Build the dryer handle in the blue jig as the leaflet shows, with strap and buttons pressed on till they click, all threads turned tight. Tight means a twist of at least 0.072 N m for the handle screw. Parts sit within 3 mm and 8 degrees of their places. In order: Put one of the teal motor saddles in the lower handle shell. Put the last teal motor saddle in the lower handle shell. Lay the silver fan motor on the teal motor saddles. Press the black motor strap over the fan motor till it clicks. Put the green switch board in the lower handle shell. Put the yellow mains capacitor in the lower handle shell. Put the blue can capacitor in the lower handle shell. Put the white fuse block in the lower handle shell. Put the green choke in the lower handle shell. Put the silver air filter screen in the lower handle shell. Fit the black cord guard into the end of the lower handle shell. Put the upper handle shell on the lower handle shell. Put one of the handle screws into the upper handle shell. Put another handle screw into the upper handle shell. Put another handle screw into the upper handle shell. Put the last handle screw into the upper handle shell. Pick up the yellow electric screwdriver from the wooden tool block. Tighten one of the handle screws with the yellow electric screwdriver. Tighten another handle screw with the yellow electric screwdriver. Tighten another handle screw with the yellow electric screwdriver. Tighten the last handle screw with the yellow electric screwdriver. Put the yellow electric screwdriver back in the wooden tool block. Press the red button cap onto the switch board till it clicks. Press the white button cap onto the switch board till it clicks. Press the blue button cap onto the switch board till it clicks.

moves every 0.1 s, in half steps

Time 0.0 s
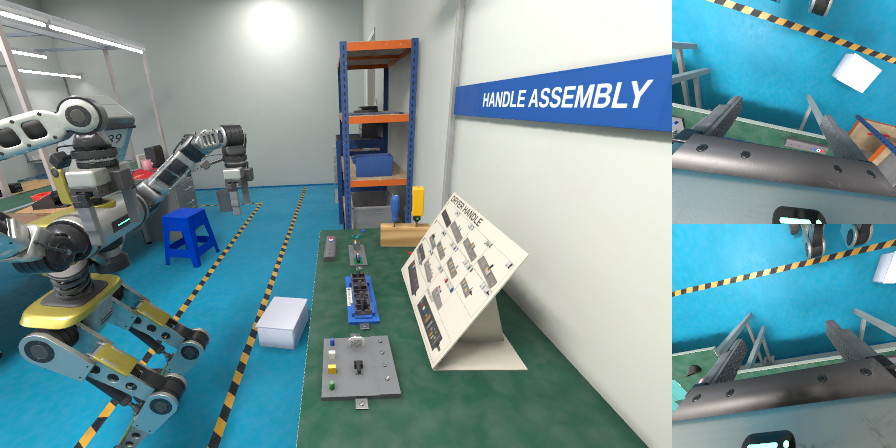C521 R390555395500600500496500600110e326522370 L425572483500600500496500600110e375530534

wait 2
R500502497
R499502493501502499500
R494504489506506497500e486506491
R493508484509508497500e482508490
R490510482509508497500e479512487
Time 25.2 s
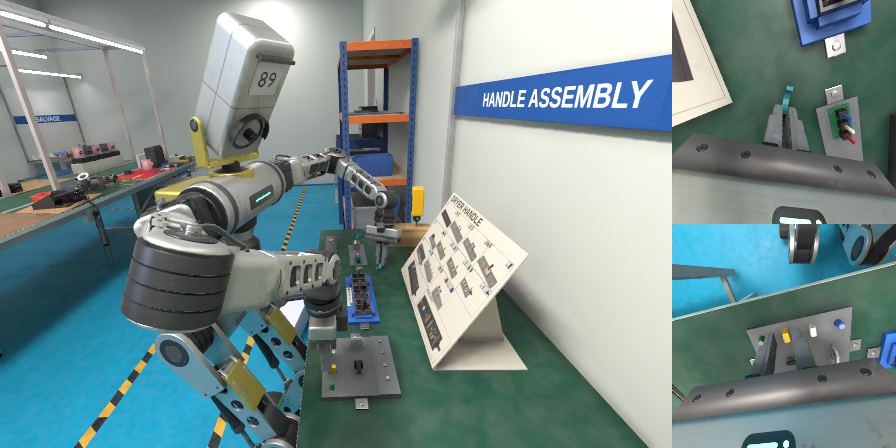C521 R491623374500600500500500600023e462538315 L533629489491598484413500549007e495549549

L499448499500502500500
L496428487500508497500
Re499500499 L490428470501518499500e509476494
L479450439504534496500
L472476412506550492500
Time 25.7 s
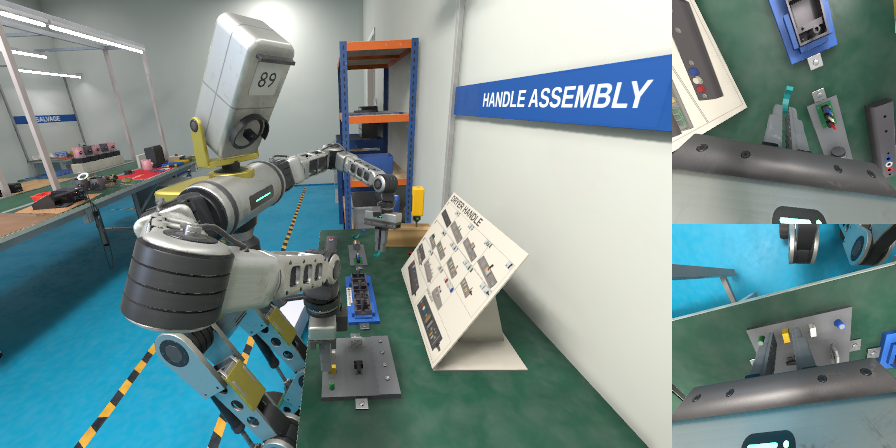C521 R491623374500600500500500600023e462538315 L531613482491599486421501561007e497545548

L467492398506560492500
L467498395504562490500e578476420
L467500395504560490500e575476409
L468500397504560490500
L468500397504560490500
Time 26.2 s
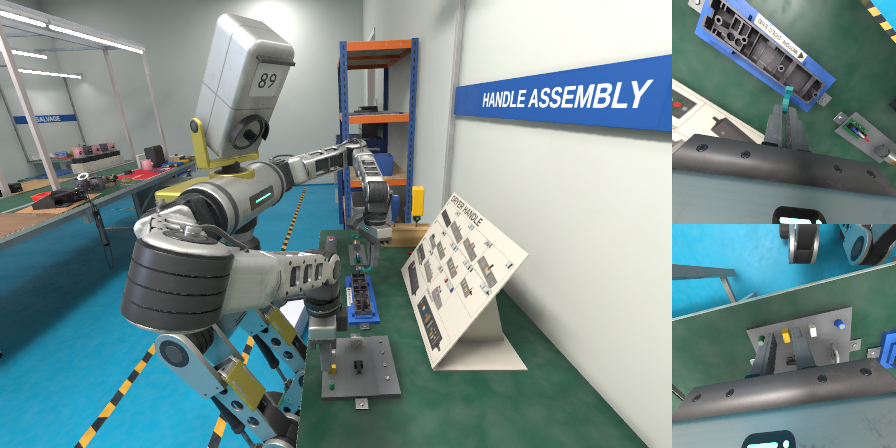C521 R491623374500600500500500600023e462538315 L522612454495600496466502594007e517539526

L468502402504556490500
L476510425504542493500
L486520452501528496500
L494516477
L497506494499504499500
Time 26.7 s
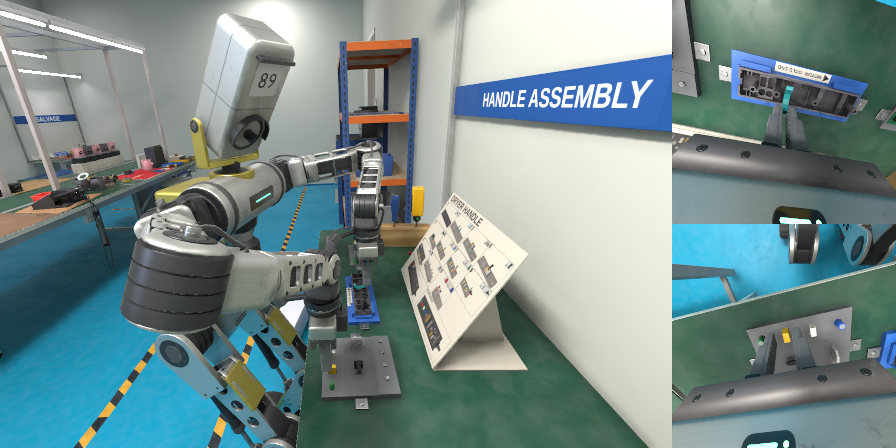C521 R491623374500600500500500600023e462538315 L517615437500600500499500600007e525540506

L500500500500500500500
hold
hold
hold
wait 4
L501512501
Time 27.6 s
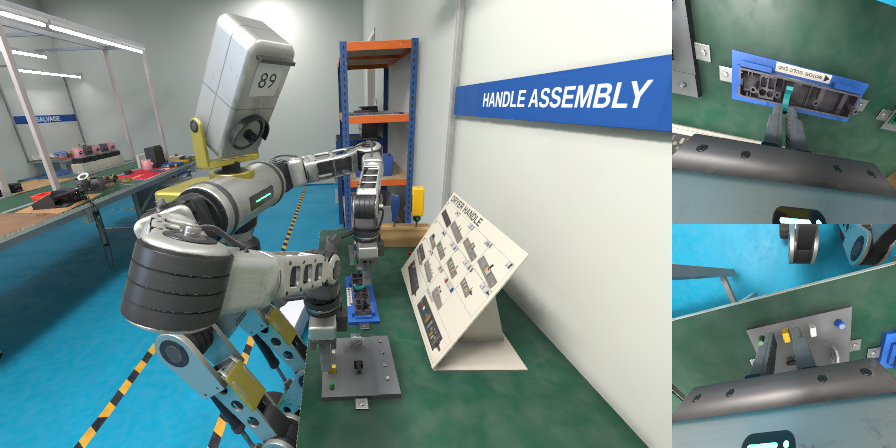C521 R491623374500600500500500600023e462538315 L517615437500600500500500600007e525540506

L503526503
L500534503
L500534500e503510492
L500522500e501504490
Le500500497
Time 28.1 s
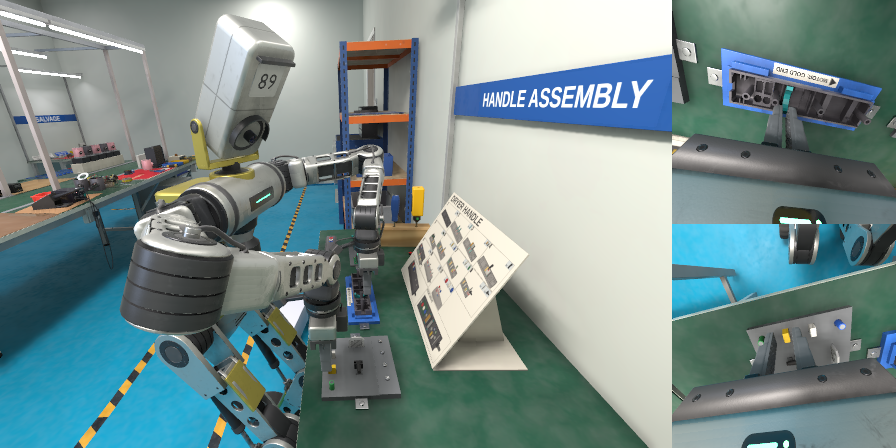C521 R491623374500600500500500600023e462538315 L517623437500600500499500600007e526543504

hold
hold
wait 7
L500504500
L500506500
L500506500
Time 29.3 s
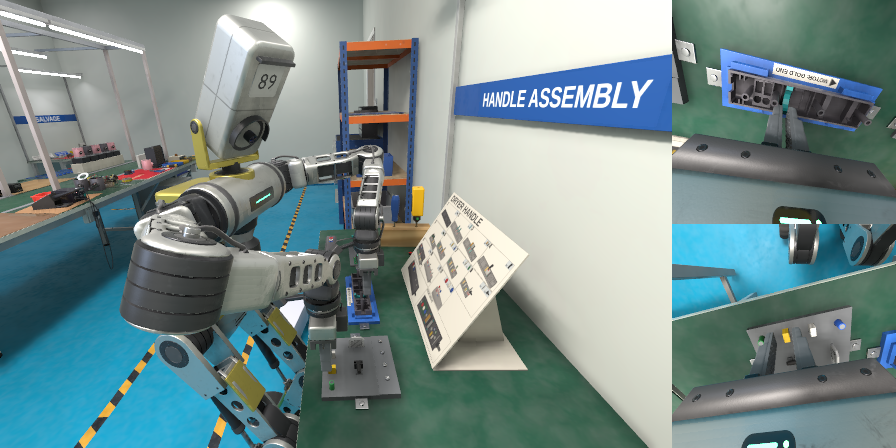C521 R491623374500600500500500600023e462538315 L517623437500600500499500600007e526543505

L500506500
hold
L500502500501500499500
hold
hold
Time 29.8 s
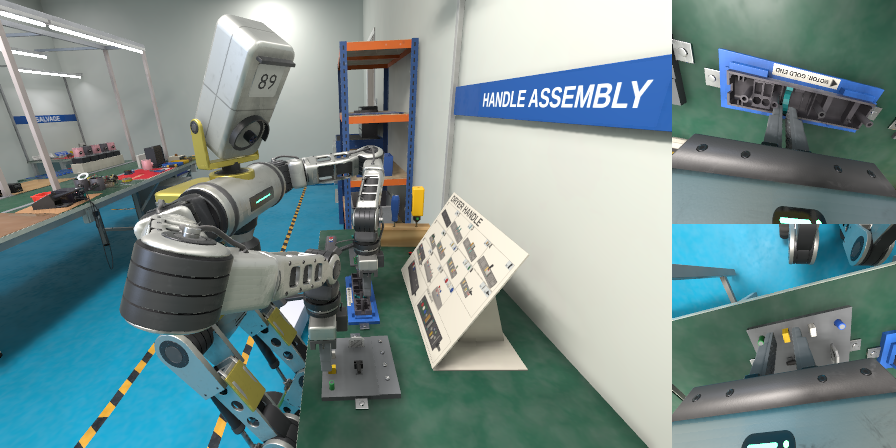C521 R491623374500600500500500600023e462538315 L517624437501600501499499600007e526544504

L500500500500500500510
L500500500500500500506
hold
hold
L500496500
